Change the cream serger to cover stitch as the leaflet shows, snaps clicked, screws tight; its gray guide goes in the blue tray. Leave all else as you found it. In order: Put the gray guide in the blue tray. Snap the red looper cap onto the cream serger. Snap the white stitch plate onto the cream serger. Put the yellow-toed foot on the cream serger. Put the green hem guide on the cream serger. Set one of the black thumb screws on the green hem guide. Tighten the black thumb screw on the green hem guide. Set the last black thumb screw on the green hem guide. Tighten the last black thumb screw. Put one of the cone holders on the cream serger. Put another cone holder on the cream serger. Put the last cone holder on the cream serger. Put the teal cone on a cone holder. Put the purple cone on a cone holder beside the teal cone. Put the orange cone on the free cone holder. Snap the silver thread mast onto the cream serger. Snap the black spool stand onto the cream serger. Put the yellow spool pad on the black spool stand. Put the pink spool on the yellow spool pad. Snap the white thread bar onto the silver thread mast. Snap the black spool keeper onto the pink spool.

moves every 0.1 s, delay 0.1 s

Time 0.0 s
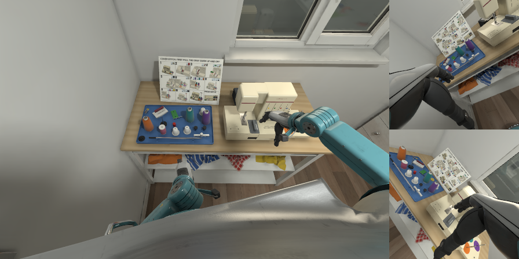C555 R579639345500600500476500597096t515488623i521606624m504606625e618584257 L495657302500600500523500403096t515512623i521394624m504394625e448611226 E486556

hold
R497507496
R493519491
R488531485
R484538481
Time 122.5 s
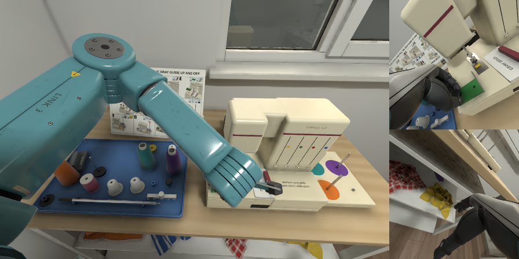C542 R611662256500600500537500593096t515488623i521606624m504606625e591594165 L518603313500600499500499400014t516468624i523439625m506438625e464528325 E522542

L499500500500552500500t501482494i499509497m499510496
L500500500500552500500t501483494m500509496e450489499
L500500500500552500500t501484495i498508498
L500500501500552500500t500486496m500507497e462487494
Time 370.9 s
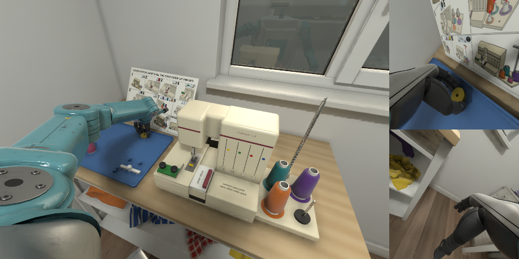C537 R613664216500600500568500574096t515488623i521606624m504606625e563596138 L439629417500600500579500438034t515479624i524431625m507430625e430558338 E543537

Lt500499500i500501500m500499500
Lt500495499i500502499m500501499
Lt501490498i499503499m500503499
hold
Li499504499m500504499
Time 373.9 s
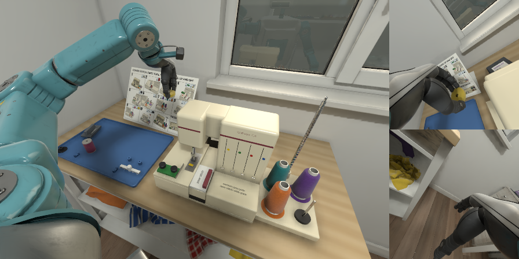C537 R613664216500600500568500574096t515488623i521606624m504606625e563595138 L485554380503600504485505401031t515478624i523432625m506431625e416539333 E543537

L545489471499514500500m500503499
L546491471499514500500
L546492470499513500500
L546493470499513500500
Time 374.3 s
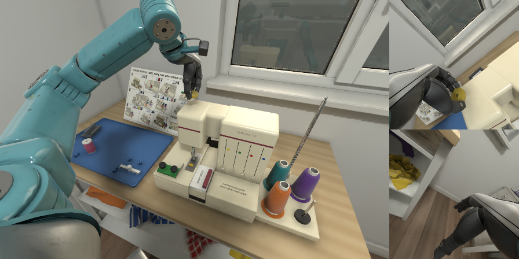C537 R613664216500600500568500574096t515488623i521606624m504606625e563595138 L506549365504600502463504407032t515478624i524432625m506431625e433538341 E543537

L546493470500513500500e538493510
L546494470500513500500
L546495470499513500500
L546497470499513500500t499493499
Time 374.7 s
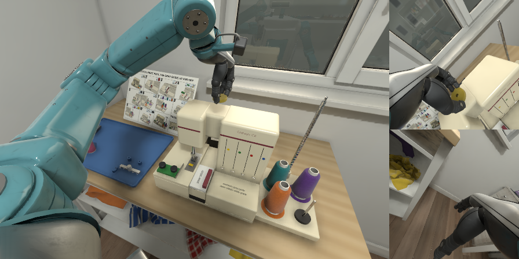C537 R613664216500600500568500574096t515488623i521606624m504606625e563595137 L526546352504600501446503416032t515478624i524432625m506431625e451535344 E543537

L546499470500513500500
L546500470500512500500
L546502470500513500500e539496496
L545505470500513500500e539496493
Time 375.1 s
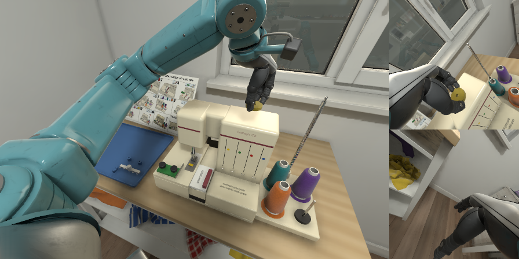C537 R613664216500600500568500574096t515488623i521606624m504606625e563595137 L546546339503600500431502428032t514478624i524432625m506430625e469533344 E543537

L545507469500513500500e537500492
L544512469499513500500t501492498i500504499m500504499e537503490
L543517471500512500500t501491498m500505499
L540524473500511500500
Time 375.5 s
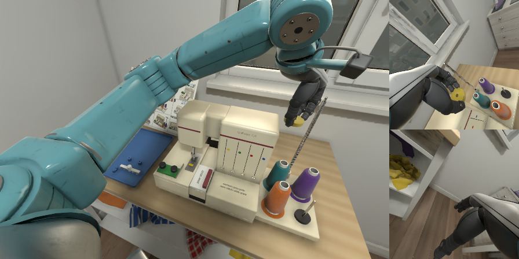C537 R613664216500600500568500574096t515488623i521606624m504606625e563595138 L565550326502600499418501442032t514478624i524432625m506430625e485534339 E543537

L535532475500511500500i499504499
L526541479500509500500
L518547484500506500500
L513551488500504500500
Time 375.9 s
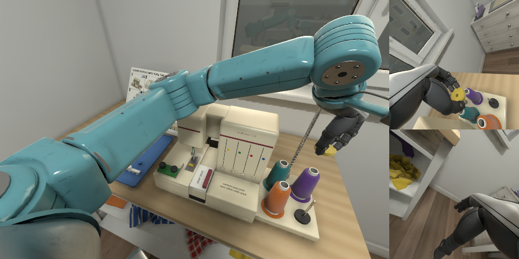C537 R613664216500600500568500574096t515488623i521606624m504606625e563595138 L578565316501600499411500455031t514478624i524432625m506431625e494543336 E543537

L510553490500504500500e502526497
L508553491500504500500e500525497
L507550491500503500500e501525496
L505541493500502500500
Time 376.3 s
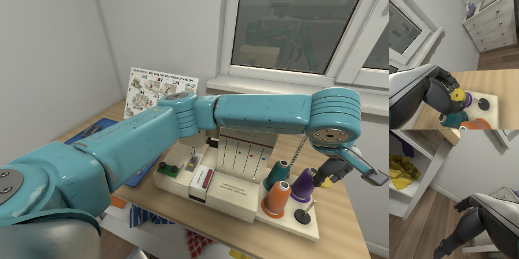C537 R613664216500600500568500574096t515488623i521606624m504606625e563596138 L582587312500600499408499460031t514478624i524432625m506431625e495554334 E543537

L503529496
L501515499
hold
Lt502491498
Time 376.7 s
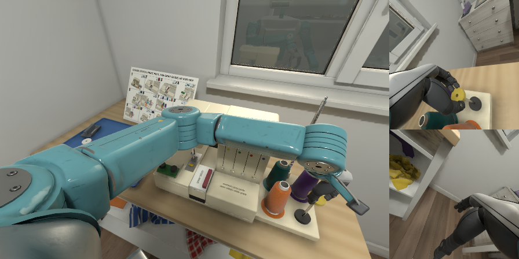C537 R613664216500600500568500574096t515488623i521606624m504606625e563595137 L584597310500600499408500461031t514478624i524432625m506431625e495558333 E543537

hold
L500501500
L501505500t501493499m500504498
L501509501499500499500t500494500i500503500m500503499
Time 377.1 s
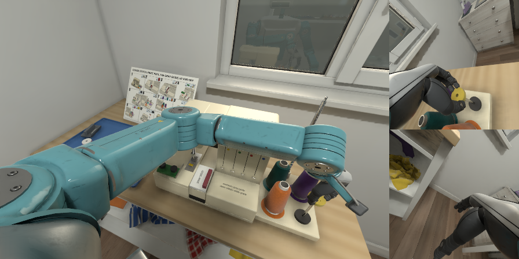C537 R613664216500600500568500574096t515488623i521606624m504606625e563595137 L584598310500600499408500461031t515478624i524432625m506431625e495558333 E543537

L501507501t500494499
hold
Li499503499
hold
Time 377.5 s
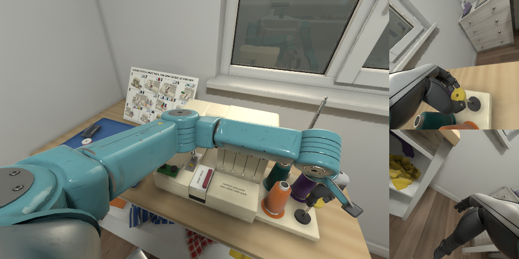C537 R613664216500600500568500574096t515488623i521606624m504606625e563595137 L584600311501600498408500461032t515478624i524432626m506431625e495560333 E543537

L500502500
L500513500
L500526500
L500535500
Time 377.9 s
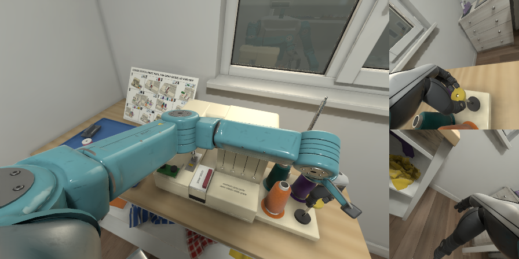C537 R613664216500600500568500574096t515488623i521606624m504606625e563595137 L584604311501600498408500461032t515478624i524432625m506431625e494563332 E543537

L500538499
L500533499e498513496
L500524500
L500512501
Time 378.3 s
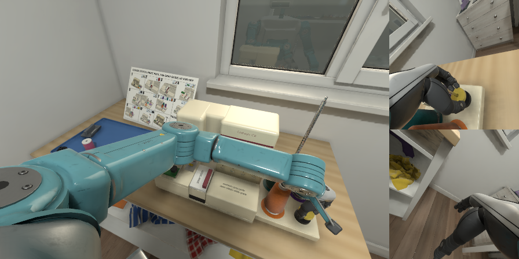C537 R613664216500600500568500574096t515488623i521606624m504606625e563595137 L584617310500600498408500461032t515478624i524432625m506431625e493568331 E543537

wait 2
L500501500t500497500i500501500m500501500
Lt500501500i500501500m500501500
Li500499500m500499500
Lt500502500i500498500m500498500
Lt500502500i500497500m500497500
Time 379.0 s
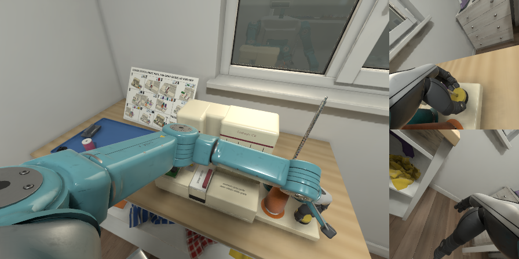C537 R613664216500600500568500574096t515488623i521606624m504606625e563595137 L584620311501600498408500461035t515480624i524431625m506430625e493569330 E543537

Lt500503500i500497500m500497500
Lt500506500i500491500m500492500
Lt500504500
hold
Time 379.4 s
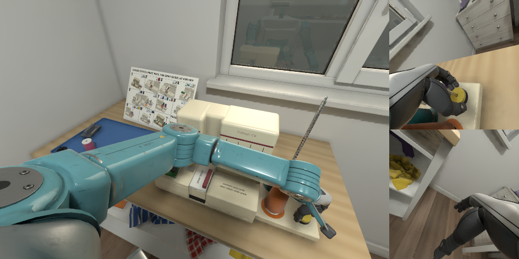C537 R613664216500600500568500574096t515488623i521606624m504606625e563595137 L584620311501600498408500461047t515485624i524423626m506423625e493569330 E543537

hold
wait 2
L500492500t500501500i500499500m500499500
L500479500
L500464500501501501500
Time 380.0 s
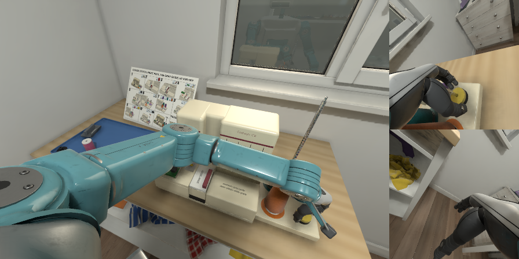C537 R613664216500600500568500574096t515488623i521606624m504606625e563595137 L584618310501600498408500461050t515486624i524421625m506421625e493567331 E543537

L500453500501501502500
L501446501501501502500
L501444501501501502500e509466503
L501444500501501503500e509464502
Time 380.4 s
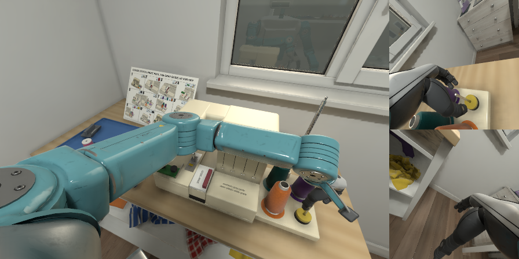C537 R613664216500600500568500574096t515488623i521606624m504606625e563595137 L584600311499600500408499462051t515486624i524420625m506420625e495560332 E543537

L501443500501501503500
L498444501501500502500
L493445504502499502500
L484449508502497502500
